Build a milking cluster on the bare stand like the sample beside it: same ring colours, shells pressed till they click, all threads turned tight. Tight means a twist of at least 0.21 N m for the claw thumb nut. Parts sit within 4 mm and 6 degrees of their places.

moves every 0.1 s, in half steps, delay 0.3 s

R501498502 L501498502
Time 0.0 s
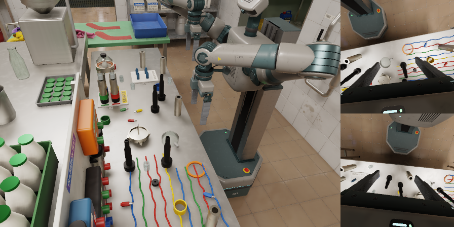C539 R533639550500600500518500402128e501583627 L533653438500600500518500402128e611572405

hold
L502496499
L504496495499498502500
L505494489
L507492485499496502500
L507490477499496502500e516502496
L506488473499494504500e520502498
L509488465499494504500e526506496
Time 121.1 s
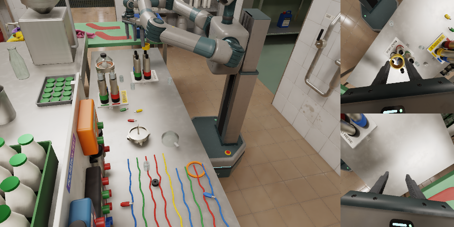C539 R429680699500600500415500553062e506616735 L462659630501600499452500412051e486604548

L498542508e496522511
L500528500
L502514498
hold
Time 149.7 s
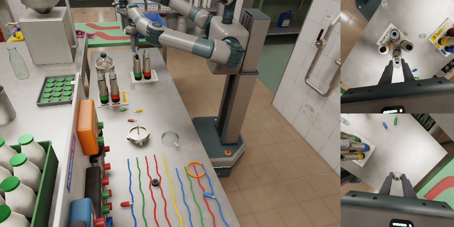C539 R421660687500600500432500573031e498605722 L445671630500600500452500412040e485612554

L503458496
L503428495
L503410476500498500500
L500406441500492502500e507448465
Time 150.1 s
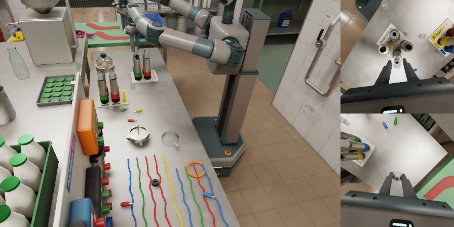C539 R421660686500600500432500573031e498605722 L445669629500600500452500412040e485611555

L499432404500484500514e503458421
L496478375500470500500e496486387
L495526360500460500500e493514370
L495564358500452500500
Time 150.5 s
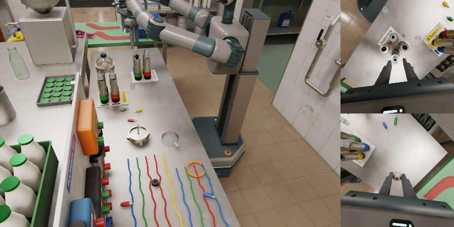C539 R421660687500600500432500573031e498605722 L445656623500600500455500411054e486603549

L496588367500454500500
L497606379500462498500
L498620398500472498500
L500634416e500578427
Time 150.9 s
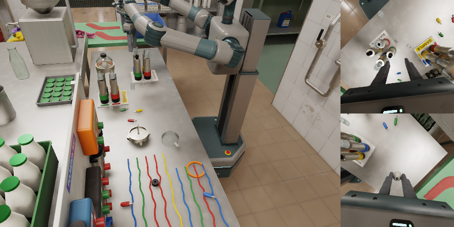C539 R421660686500600500432500573031e498605722 L443665599499600500480500402054e486607527

L500640437
L502634458
L503620474
L503600486
